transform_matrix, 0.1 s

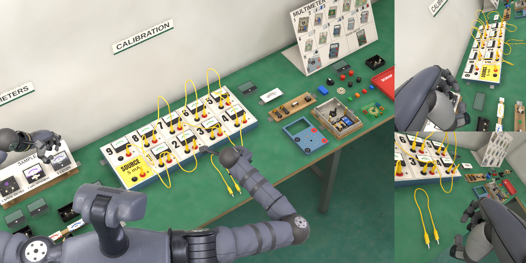R 522 -359 165, 0 2 -100, 91 -42 -1, 14, tips 17 27 106, 18 67 108, 6 43 74, -10 40 66, -21 39 60. L 470 246 373, -8 -20 -98, -93 37 0, 11, tips 18 -28 107, 18 -66 108, 6 -44 74, -10 -40 66, -21 -39 59. Base. Camera -707 -281 1894, 63 3 -78, -4 -100 -6
right matrix: 0.424 0.906 -0.003 0.522 0.906 -0.423 0.022 -0.359 0.019 -0.012 -1.000 0.165; gripper: 0.014; thumb: 0.017 0.027 0.106; index: 0.018 0.067 0.108; middle: 0.006 0.043 0.074; ring: -0.010 0.040 0.066; little: -0.021 0.039 0.060
left matrix: -0.362 -0.928 -0.082 0.470 -0.908 0.372 -0.195 0.246 0.211 0.004 -0.977 0.373; gripper: 0.011; thumb: 0.018 -0.028 0.107; index: 0.018 -0.066 0.108; middle: 0.006 -0.044 0.074; ring: -0.010 -0.040 0.066; little: -0.021 -0.039 0.059
base: 0.000 0.000 0.000

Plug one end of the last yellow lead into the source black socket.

right matrix: 0.469 0.883 -0.001 0.525 0.883 -0.468 0.010 -0.366 0.008 -0.006 -1.000 0.110; gripper: 0.013; index: 0.017 0.067 0.107; middle: 0.006 0.044 0.074; little: -0.022 0.040 0.059
left matrix: -0.363 -0.928 -0.082 0.470 -0.908 0.372 -0.195 0.246 0.211 0.004 -0.977 0.373; gripper: 0.012; thumb: 0.017 -0.028 0.106; index: 0.018 -0.066 0.107; little: -0.021 -0.039 0.060
